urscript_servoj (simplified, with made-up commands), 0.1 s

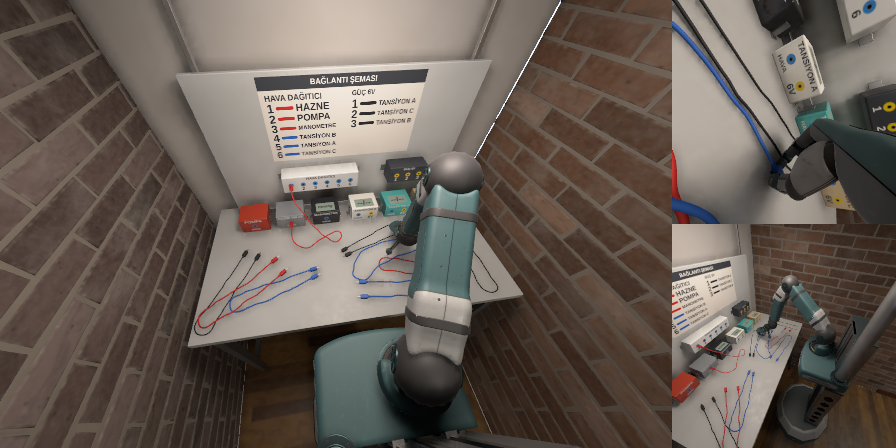R joints 19 49 117 -29 -38, 566 -185 15, 8 -41 -91, 99 17 0, 2, tips 15 35 124, 16 59 125, 7 44 65. Torso joints 724. Base. Head -7 50. Camera 16 164 811, 64 -8 -77, -12 -99 0
servoj([0.3354, 0.8479, 2.0442, -0.5147, -0.6554])
rq_move(250)
set_thumb([0.015, 0.035, 0.124])
set_index([0.016, 0.059, 0.125])
set_middle([0.007, 0.044, 0.065])
set_torso([0.724])
set_base([0.000, 0.000, 0.0000])
set_head([-0.1190, 0.8742])

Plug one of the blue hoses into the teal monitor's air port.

servoj([0.3368, 0.8444, 2.0447, -0.5109, -0.6565])
rq_move(255)
set_thumb([0.016, 0.043, 0.122])
set_index([0.017, 0.050, 0.122])
set_middle([0.007, 0.044, 0.063])
set_base([0.000, 0.000, 0.0003])
